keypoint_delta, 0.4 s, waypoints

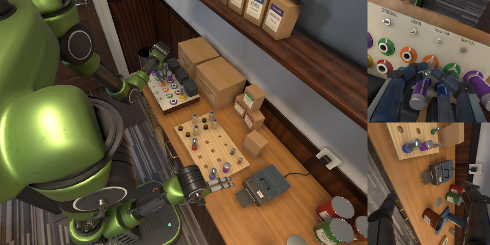R 106 789 241, 64 73 24, 69 -68 26, 126, tips 0 -75 146, 12 74 147, -12 74 147. L -168 885 1011, 7 99 -8, -65 10 75, 8, tips 0 14 143, 12 -10 146, -12 -13 145. Base. Camera 996, -2 81 59, 100 2 0

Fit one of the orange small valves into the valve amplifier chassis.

R500500500500501499500501499i500500500m500500500 L500495500494502507506500493t500505500i500495500m500495500 B500500500
